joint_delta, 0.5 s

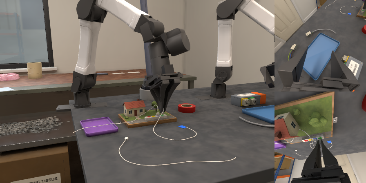R joints 47 13 108 40 105 36, 323 -43 41, 40 5 -91, -15 99 -1, 7. L joints -50 -1 131 53 37 66, 322 365 116, 60 -53 -60, -78 -55 -29, 75. Camera 976 -240 234, -96 18 -20, 18 98 -2

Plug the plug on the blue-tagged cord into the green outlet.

R500503502497501501495
